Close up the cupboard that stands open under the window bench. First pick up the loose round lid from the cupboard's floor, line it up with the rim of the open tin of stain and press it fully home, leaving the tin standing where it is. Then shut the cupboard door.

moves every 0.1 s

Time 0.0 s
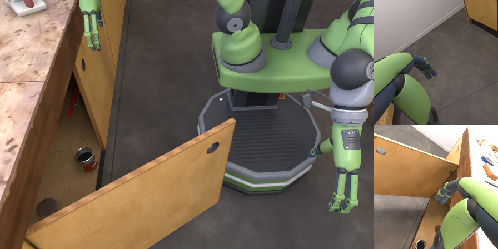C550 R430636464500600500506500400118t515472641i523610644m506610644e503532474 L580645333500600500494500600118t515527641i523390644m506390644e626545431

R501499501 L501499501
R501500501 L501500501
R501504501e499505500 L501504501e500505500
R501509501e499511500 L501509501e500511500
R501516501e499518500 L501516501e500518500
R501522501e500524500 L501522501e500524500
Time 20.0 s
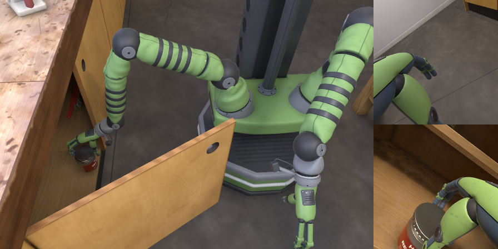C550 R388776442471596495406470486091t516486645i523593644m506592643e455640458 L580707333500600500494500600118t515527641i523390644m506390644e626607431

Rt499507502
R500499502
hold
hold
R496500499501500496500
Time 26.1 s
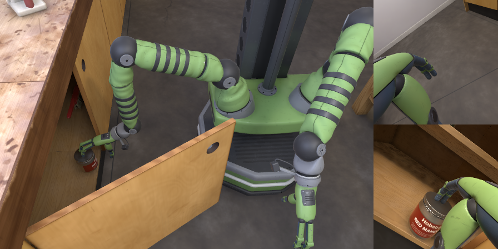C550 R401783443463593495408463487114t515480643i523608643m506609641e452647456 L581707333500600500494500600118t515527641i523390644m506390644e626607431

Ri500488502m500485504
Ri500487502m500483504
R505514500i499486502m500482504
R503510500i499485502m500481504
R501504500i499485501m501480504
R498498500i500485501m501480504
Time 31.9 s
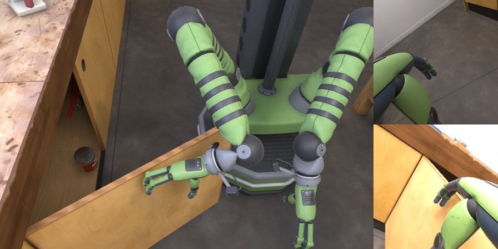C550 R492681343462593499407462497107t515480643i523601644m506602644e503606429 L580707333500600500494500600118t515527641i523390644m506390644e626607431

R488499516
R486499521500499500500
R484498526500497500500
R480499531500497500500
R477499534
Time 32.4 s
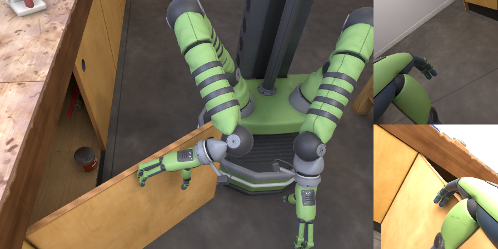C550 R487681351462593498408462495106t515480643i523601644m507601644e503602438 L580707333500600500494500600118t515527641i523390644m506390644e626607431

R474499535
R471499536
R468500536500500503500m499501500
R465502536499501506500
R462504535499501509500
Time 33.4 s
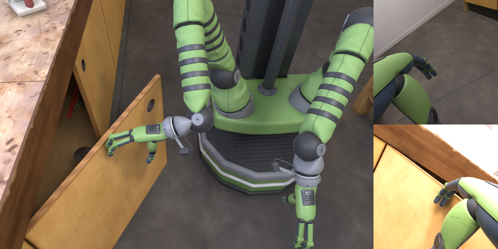C550 R459683375447585496415447495106t515480643i523601644m506602644e505595458 L580707333500600500494500600118t515527641i523390644m506390644e626607431

R453506521499500513500
R452506519499500513500m500501501
R453505516498500512500
R455505513499500511500
R459504510499500509500
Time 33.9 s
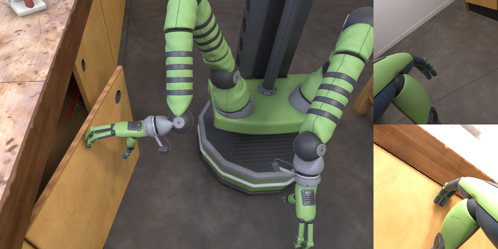C550 R441685382435576496425435495107t515480643i523601644m506602644e502596458 L580707333500600500494500600118t515527641i523390644m506390644e626607431

R463503508499500508500m500500499
R468501506
R472500504
R475499503
R478499502500500501500
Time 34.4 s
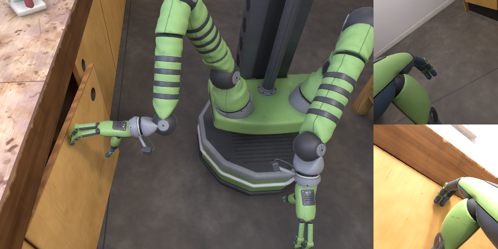C550 R428686384430571495429430496107t515480643i523601644m506602644e499598456 L580707333500600500494500600118t515527641i523390644m506390644e626607431

R481499502
R483499502
R485498501
R487498501
R489499500
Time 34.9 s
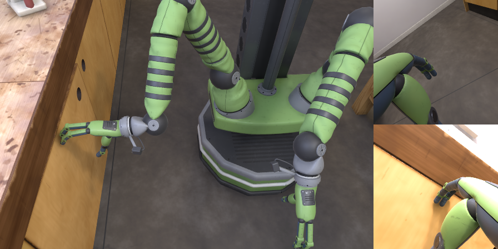C550 R421686385429571495429429496107t515480643i523601644m506602643e497599456 L580707333500600500494500600118t515527641i523390644m506390644e626607431

R490499500
hold
hold
Ri500502500
hold
Ri501504500
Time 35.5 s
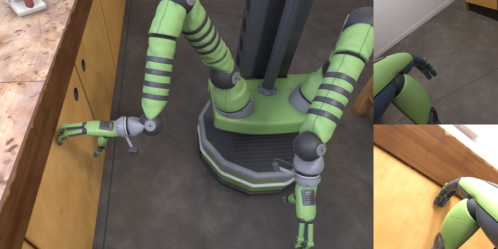C550 R419686384429570495430429496104t515480643i523599644m506600643e497599455 L580707333500600500494500600118t515527641i523390644m506390644e626607431

Rm501503501
hold
Ri501505499m501504500
R500499501t500498500i501507499m501506500
R509497499t500495499i501514499m501513500
R520494498t500493499i501517499m501516500
R534490496t500494498i500517498m501516499
R544489495i500512498m500507499
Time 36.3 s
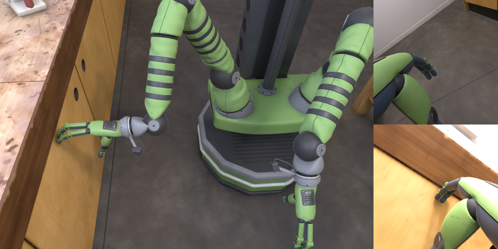C550 R423685384429570495430429496118t515474641i524615643m507615644e498599456 L580707333500600500494500600118t515527641i523390644m506390644e626607431

R551489494i499498500m499497500
R550489494i500493501m499494500
R544490495i500492501
R534492496i500496501m500497500
R522495498
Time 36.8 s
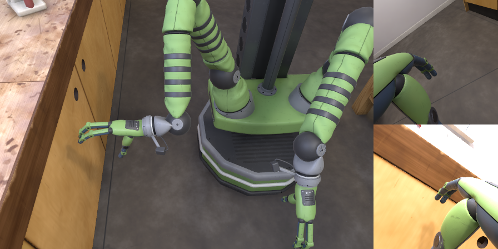C550 R440682381429570495430429495118t515472640i523611643m506611643e502597457 L580707333500600500494500600118t515527641i523390644m506390644e626607431

R512497499
R505498500
hold
hold
hold
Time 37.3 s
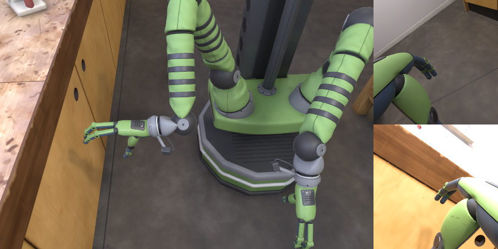C550 R443681381429571495430429495118t515472640i523611644m506610643e502597457 L580707333500600500494500600118t515527641i523390644m506390644e626607431

hold
hold
hold
hold
hold
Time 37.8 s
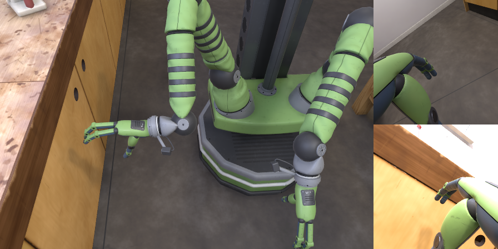C550 R443681381429571495430429495118t515472640i523611644m506610643e502597457 L580707333500600500494500600118t515527641i523390644m506390644e626607431

done
